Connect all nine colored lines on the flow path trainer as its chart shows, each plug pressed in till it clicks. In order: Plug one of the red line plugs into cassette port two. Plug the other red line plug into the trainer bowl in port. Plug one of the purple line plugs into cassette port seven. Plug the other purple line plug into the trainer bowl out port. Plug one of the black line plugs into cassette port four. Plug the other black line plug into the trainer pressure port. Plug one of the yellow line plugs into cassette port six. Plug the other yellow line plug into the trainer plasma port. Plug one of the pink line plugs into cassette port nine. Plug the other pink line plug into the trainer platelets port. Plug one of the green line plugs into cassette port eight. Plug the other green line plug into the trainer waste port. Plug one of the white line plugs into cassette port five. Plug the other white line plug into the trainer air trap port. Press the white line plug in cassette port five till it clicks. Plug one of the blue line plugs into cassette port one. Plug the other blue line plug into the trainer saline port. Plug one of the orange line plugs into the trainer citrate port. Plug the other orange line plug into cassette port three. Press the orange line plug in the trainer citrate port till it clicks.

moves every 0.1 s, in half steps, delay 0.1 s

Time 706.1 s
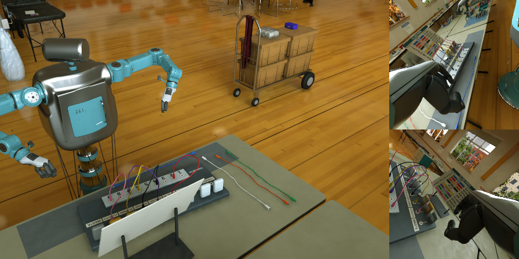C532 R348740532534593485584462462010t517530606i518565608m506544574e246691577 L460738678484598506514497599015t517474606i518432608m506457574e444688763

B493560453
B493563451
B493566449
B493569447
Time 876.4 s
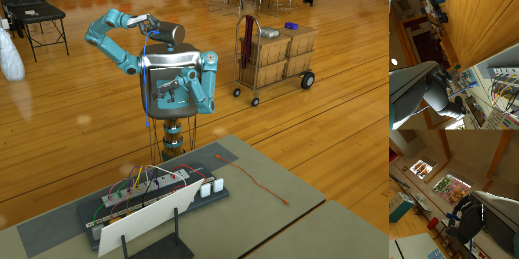C532 R459615635570567474563426477002t517534606i520556607m506545562e370636698 L460705640484543411598500482029t516484607i516422608m506457575e519742699

L472526476e523494490
L461536465e529488488
L457542461e527484486
L457542463e523480484
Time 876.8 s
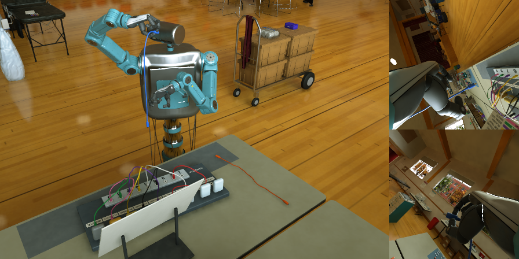C532 R459614635570567474563426477002t517534606i520556607m506545562e370636698 L454711634484543411598500482029t516484607i516422608m506457575e523741697

L468532472e515484487
L479520481e507488491
L489510491
hold
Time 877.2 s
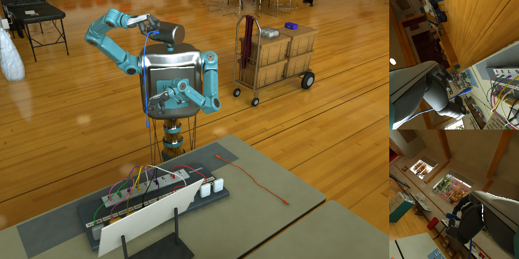C532 R459614635570567474563426477002t517534606i520556607m506545562e370636698 L448717628484543411598500482029t516484607i516422608m506457575e526738695

hold
Rt501506498
hold
hold
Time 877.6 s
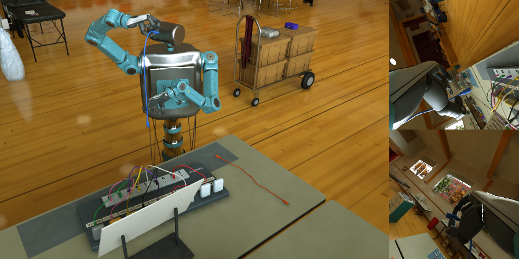C532 R459615635570567474563426477002t518534607i520556607m506545562e370636698 L447717628484543411598500482029t516484607i516422608m506457575e526737695

hold
hold
hold
hold
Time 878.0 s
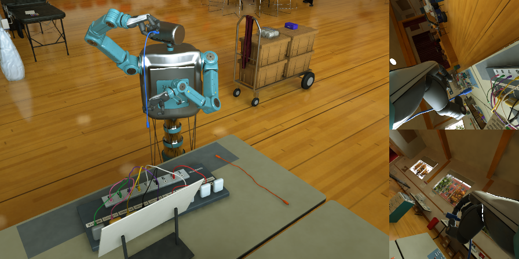C532 R459615635570567474563426477002t518533607i520556607m506545562e370636698 L447717628484543411598500482029t516484607i516422608m506457575e526737695

L497510488e510490493
L494518474e519480487
L491526459e523470480
L487528451e511472481
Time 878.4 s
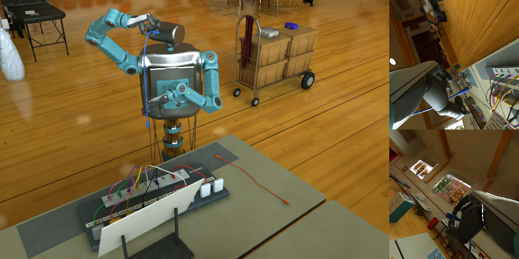C532 R459614635570567474563426477002t518533607i520556607m506545562e370636698 L447719626484543411598500482029t516484607i516422608m506457575e528736693

Rt502507497i500494497 L489522451
L489512457t500498500i500503500
L491506462t500499500i500501500m500500499e495474484
R500500500 L494504466t500496499i500504499m500500498e503468482
